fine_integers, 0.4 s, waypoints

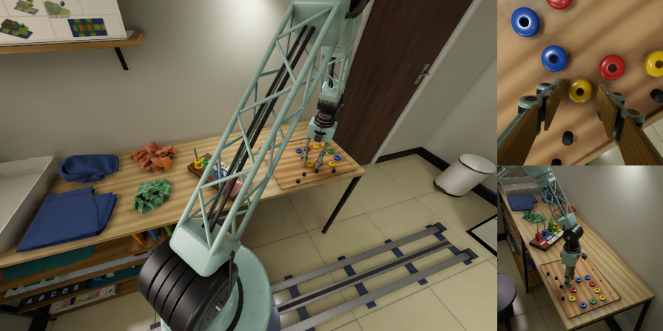R -607 -474 42, 0 0 -100, -70 71 0, 54. Base. Head -108 44. Camera -45 131 727, -22 -69 -69, -95 31 0
-60745,-47414,4227,-11954,29020,-7,5378,0,0,0,-18825,7668

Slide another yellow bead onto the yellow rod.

-60747,-47371,3291,-11961,29053,-24,5378,4,0,0,-18823,7669
